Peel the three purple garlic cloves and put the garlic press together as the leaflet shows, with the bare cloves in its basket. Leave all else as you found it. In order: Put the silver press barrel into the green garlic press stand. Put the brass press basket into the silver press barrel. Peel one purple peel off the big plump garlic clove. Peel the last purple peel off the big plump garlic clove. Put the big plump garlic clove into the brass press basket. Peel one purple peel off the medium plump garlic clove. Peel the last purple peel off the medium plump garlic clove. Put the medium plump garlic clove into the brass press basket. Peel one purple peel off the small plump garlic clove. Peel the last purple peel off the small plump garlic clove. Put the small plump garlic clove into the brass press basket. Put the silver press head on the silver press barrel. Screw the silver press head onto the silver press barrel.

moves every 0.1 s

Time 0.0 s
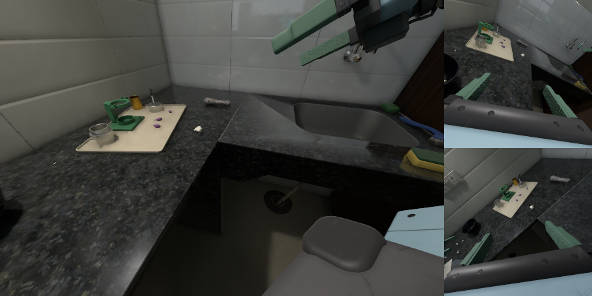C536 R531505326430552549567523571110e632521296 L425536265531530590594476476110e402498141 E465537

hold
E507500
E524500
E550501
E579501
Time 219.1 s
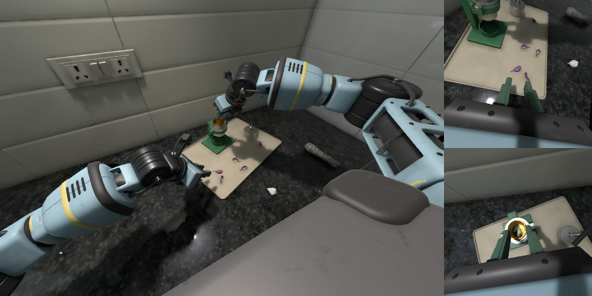C544 R504587385467583545580500560032e592541329 L487607331546574549574500432026e406575252 E473545

R545498489502513501500
R544500493503515501500
R538500495503514501500
R527500497502510500500
R518501498501506500500
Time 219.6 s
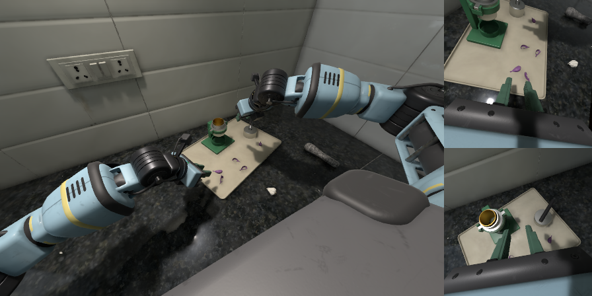C544 R524586381477580555592499540032e608542322 L487607332546574549574500432026e406575253 E473545

R517504498501506500500
R521508498502509500500e512499492
R525517497503513501500
R526526497503516501500
R525536497503517501500
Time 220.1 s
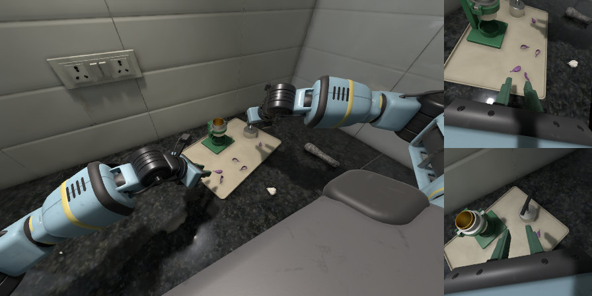C544 R536593380488577562598498520032e614544318 L487607332546574549574500432026e406575253 E473545

R521541498504517501500
R520544498504517501500
R518543498504517501500
R516535498503514501500e494511503
R511525499502510501500
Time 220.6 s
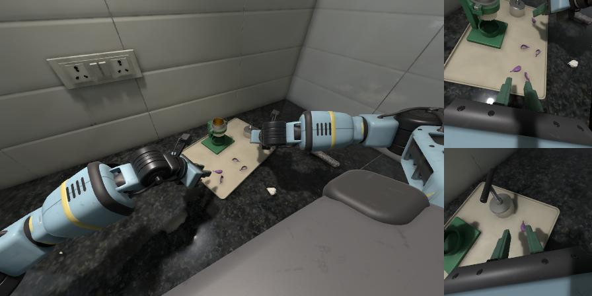C544 R547615379507573568599500490032e613552318 L487607331545574549574500432026e406575253 E473545

R506513499501505500500
hold
hold
hold
R501504507500499500497
R503509512500498500496
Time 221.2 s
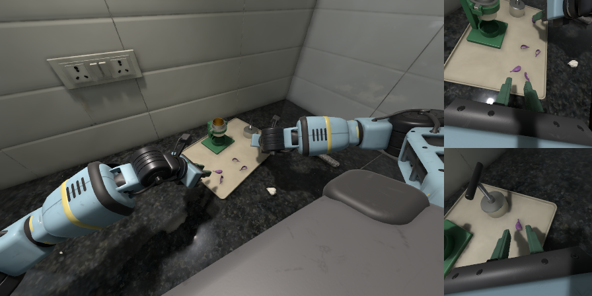C544 R549619380510572569599500486031e612554318 L487607332546574549574500432026e406575253 E473545

R503512512500498500500
R502511510500498500500
R501509507
R500507504
hold
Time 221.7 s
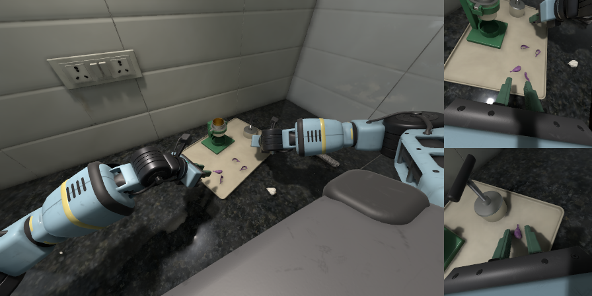C544 R550624385508572569599500488028e611555319 L487607332545574549574500432026e406575253 E473545

R500503501
hold
R500503501500500501497
R500503501500500501496
hold
R499503501499499500497
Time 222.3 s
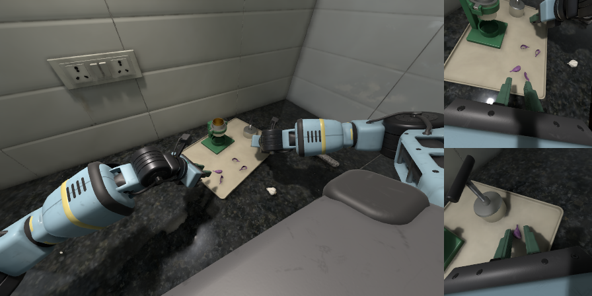C544 R550624385508571569599500488025e611555319 L487607332546574549574500432026e406575253 E473545

hold
R499503501500500501497
R499503501500500501500
R498503501500499501497
hold
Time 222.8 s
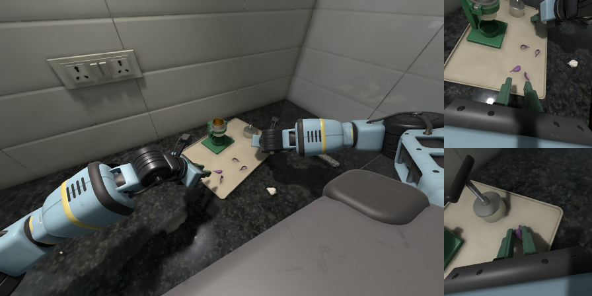C544 R550624385508572569599500488017e611555319 L487607332546574549574500432026e406575253 E473545

R499503501499500500497
hold
R498503500500500501497
R498503500500499501500
hold
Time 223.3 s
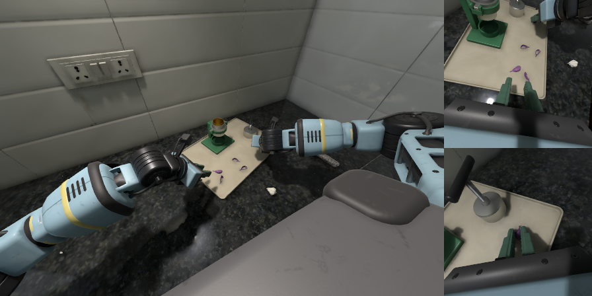C544 R550624385509571569599499488013e611555319 L487607332545574549574500432026e406575253 E473545

hold
hold
hold
hold
R496495499499496501500
R494488496498492500500
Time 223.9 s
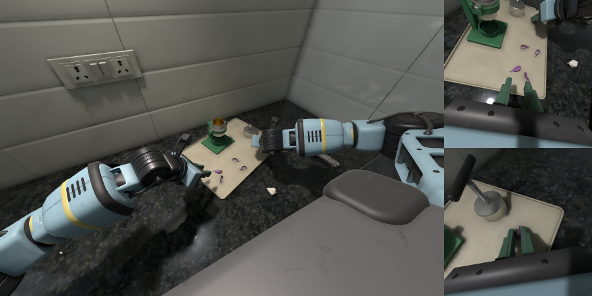C544 R549623384507572569600500491013e611555318 L487608332546574549574500432026e406575253 E473545

R492486494498487500500
R490491491497483500500
R489494491497481499497
R488495491497481499508
R488496490497481499500
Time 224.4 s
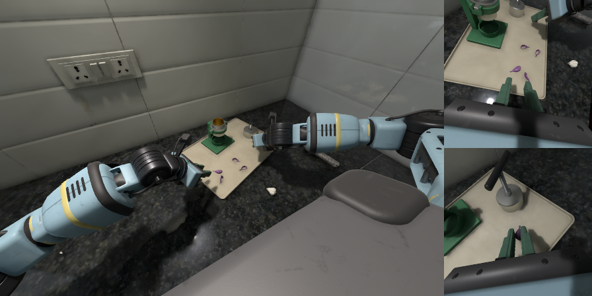C544 R544618380487576564598498521013e617552315 L487607332546574549574500432026e406575253 E473545

R489496490497481500500e507492495
R488496489497481500500
R488495489498481500500
R487496488499481500500
R487497488499481501500
